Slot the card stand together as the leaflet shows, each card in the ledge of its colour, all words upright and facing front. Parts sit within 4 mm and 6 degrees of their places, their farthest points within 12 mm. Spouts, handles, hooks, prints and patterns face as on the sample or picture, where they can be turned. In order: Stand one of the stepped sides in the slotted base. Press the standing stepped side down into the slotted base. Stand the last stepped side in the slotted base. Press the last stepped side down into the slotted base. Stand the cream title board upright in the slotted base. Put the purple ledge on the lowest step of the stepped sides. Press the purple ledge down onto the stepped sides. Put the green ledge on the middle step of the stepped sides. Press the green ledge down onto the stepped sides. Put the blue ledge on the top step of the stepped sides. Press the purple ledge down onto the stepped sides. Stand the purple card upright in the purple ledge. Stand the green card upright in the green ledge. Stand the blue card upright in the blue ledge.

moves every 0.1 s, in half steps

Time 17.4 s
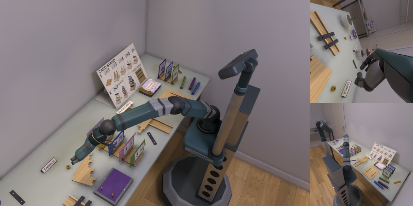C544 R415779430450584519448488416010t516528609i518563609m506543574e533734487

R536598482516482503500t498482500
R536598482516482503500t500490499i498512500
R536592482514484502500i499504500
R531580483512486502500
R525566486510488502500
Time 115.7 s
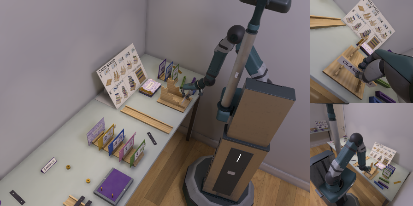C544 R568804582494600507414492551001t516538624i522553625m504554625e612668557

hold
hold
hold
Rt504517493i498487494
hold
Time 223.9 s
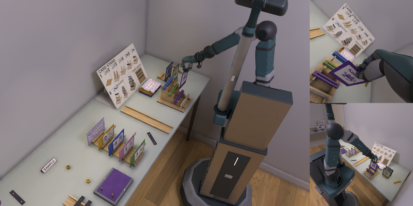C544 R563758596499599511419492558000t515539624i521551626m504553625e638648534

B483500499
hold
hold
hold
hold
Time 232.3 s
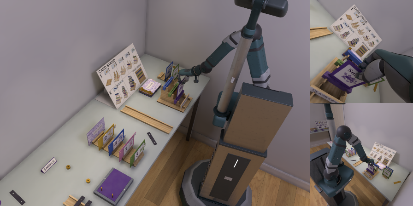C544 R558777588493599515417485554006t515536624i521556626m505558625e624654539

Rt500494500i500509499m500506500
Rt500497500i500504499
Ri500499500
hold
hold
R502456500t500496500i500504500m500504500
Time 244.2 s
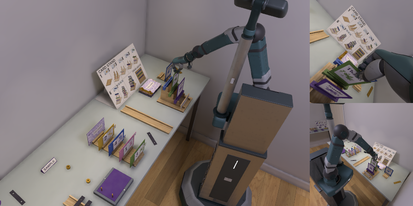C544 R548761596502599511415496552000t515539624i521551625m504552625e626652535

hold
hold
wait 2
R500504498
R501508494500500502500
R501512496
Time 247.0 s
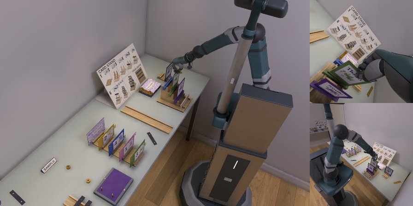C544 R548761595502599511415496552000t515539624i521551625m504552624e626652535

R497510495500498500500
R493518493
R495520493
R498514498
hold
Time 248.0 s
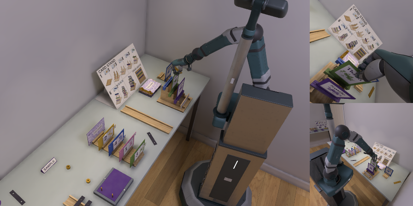C544 R548764595502599511414496552000t515539624i521551625m504552624e624653536

R498506500
R496510499
R498508500
hold
hold
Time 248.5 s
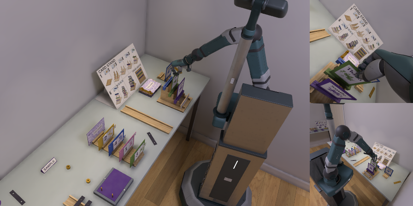C544 R547766595502599511414496551000t515539624i521551625m504552624e623654537

R500500500
hold
R500504500
R500508500
R500508500
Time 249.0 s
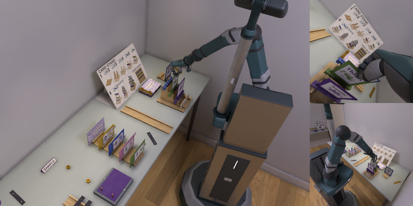C544 R547767595502599511414496551000t515539624i521551625m504552624e623654537

R500504500500498500500
R498502498
R499504496500498500500
hold
R500502498i499492497m500498500
hold
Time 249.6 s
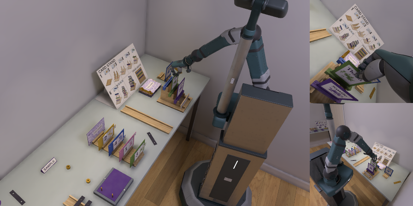C544 R547767594502599511414496551000t515539624i521551625m504552625e622654537

hold
Rt501505498i500496498m500499499
Rt501500500i501500500m500500499
Rt500498500i500502500m500502500
Rt500496500i500504500m500505500
Rt500492500i500513501m500509500
Ri500511500
Rt500497500i500506500m500505501
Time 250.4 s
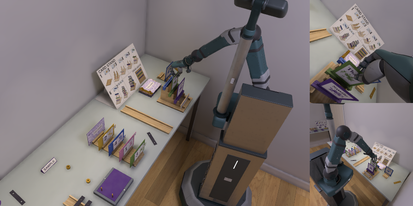C544 R547767594503599511414496551015t515531625i521561626m504560624e622654538

hold
hold
hold
R500456500t500496500i500504500m500504500
R500420500
R502430498t500497500
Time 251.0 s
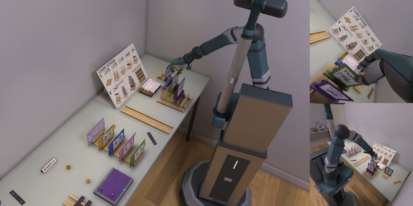C544 R547759594502599511414496551022t515528625i521565626m504565625e626652534

hold
R498498502
hold
hold
hold
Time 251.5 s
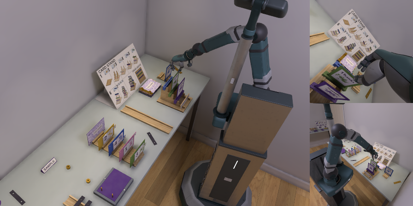C544 R547756594502599511414496550024t515527624i521566626m504566625e628651533

hold
hold
hold
R497512540505500497500
R494524582507502495500
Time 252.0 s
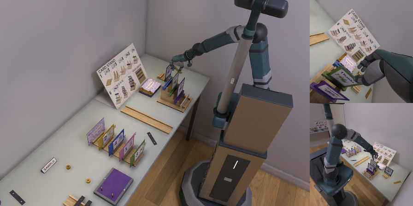C544 R547756596503599512414496550024t515527624i521566626m504566625e626652535

R491534606507502493500
R493532606509502494500
R494530604509500494500
R494530604509500494500
R493532606509498494500
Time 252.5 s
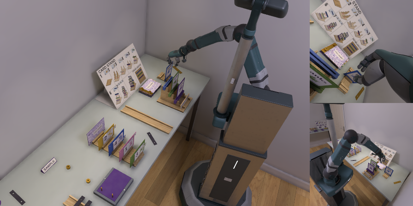C544 R545764620509598518414498551024t515527624i521566626m504566625e617662550

R496532605509498494500
R495528599509498495500
R494526588507498495500
R495522574507498495500
R498516559
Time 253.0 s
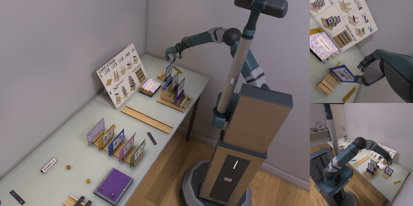C544 R543772645514596524413500550024t515527624i521566626m504566625e611676564

R500508535504500499500
hold
hold
hold
hold
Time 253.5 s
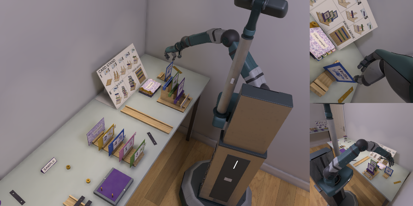C544 R543773651515595526413500549024t515527624i521566626m504566625e610679566

hold
R500526498498502502500t500504499i500497499m500499499
R501550494498504502500t501508498i500495498m500498499
R501558496t500503500i500498500m500499500
R500548498t500504499i500498500m500499500
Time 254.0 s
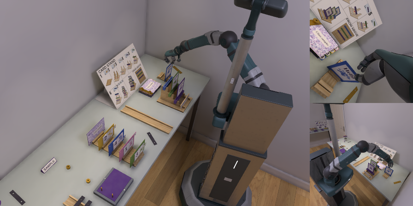C544 R543782651515596524414500551017t515532624i521563625m504565625e609682568

R500538498500502500500t500506498i500496499m501498499
R500530498t500497501i500501501m500500501
R500516500500500500500i500503501m500500501
R500506500
hold
hold
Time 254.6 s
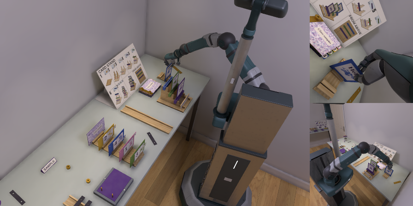C544 R543787650514596524414500551019t515530624i521564625m504564625e607685570

Rt500506500i500495500m500495500
hold
Rt500506500i500494500m500495500
Rt500505500i500494500m500494500
Rt500505500i500494500m500495500
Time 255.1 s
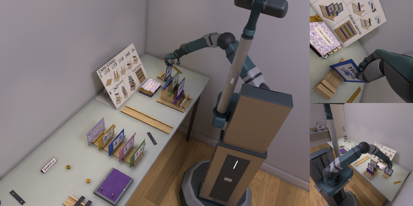C544 R543787650514596524414500551004t515537625i521557626m504557626e607685570

Rt500505500i500494500m500494500
Rt500505500i500495500m500495500
Rt500504498i500497498m500499499
Rt501508496i499495497m500499498
Rt501511495i499494496m500498497
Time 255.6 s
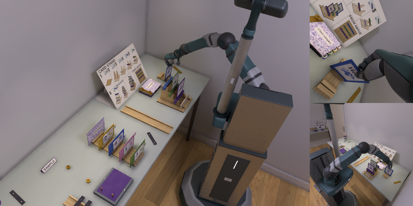C544 R543787650515596524414500551000t515540624i521553625m504554625e607685570

hold
Rt501509497i500494498
Rm501497499
hold
hold
R500478500
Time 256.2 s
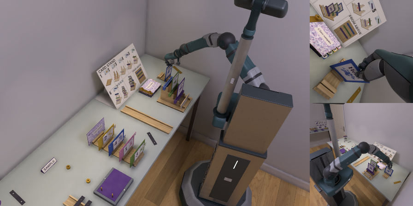C544 R543787650515596524414500551000t516541624i522553625m505554625e607685570

R500456500
R500442498
R502446498
R500466500
hold
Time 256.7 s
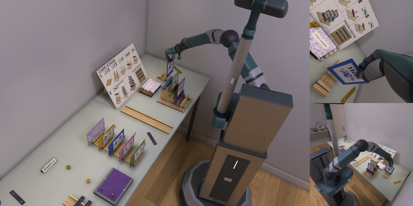C544 R543776650514596524414500551000t516541624i522553625m505554625e610680567

hold
hold
R514468478500502502500
R524436456499504506500
R531414442501504506500
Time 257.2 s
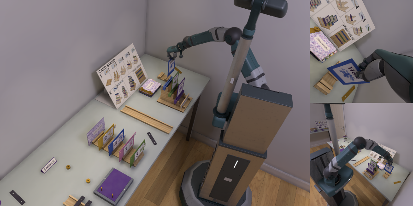C544 R545768645512596524415498552000t516541624i522553625m505554625e612673563

R531416442501504506500
R530420444499504506500
R530420444499504506500
R531418442499504506500
R528422446
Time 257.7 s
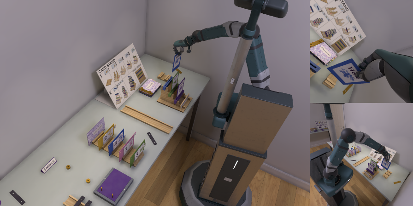C544 R552749632508597524417493555000t516541624i522553625m505554625e624657547

R518452467498502502500
R506482487
hold
hold
B499500501
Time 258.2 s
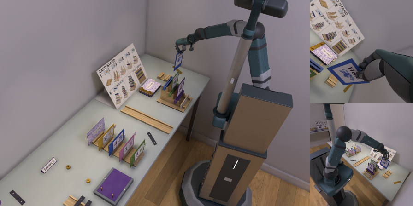C544 R554743627507597523417493555000t516541624i522553625m505554625e628654542

B490500507
B475500517
B461499527
B457499531
R500498498502500500500 B462499527
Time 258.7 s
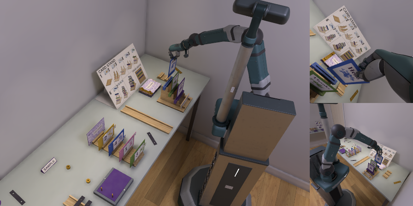C544 R540743605505597524413493549000t516541624i522553625m505554625e621654528

B477500515
hold
hold
R501502504
hold
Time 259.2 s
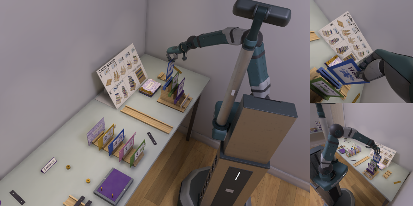C544 R538743601505597524412492548000t516541624i522553625m505554625e619654522

hold
hold
R502504502
R502518502
R501534504
